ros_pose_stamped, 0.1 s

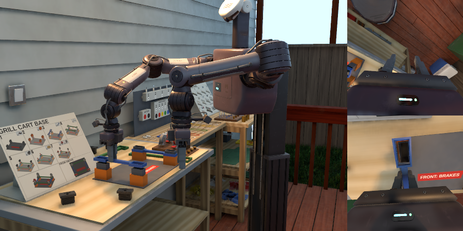R 600 -101 108, 0 0 -100, -71 -70 0, 15. L 438 305 195, 0 0 -100, 25 97 0, 52. Base. Camera 847 1399 564, -32 -93 -18, -94 33 0
right_pose: {position: {x: 0.5999, y: -0.1006, z: 0.1084}, orientation: {x: 0.923, y: -0.384, z: 0.000, w: 0.000}}
right_gripper: {position: 0.0152}
left_pose: {position: {x: 0.4383, y: 0.3046, z: 0.1953}, orientation: {x: 0.128, y: 0.992, z: -0.001, w: 0.001}}
left_gripper: {position: 0.0524}
base: {forward: 0.0000, left: 0.0000, turn_left: 0.000}

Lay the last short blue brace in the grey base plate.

right_pose: {position: {x: 0.6001, y: -0.1011, z: 0.1047}, orientation: {x: 0.923, y: -0.384, z: -0.001, w: 0.000}}
right_gripper: {position: 0.0092}
base: {forward: 0.0001, left: 0.0001, turn_left: 0.001}
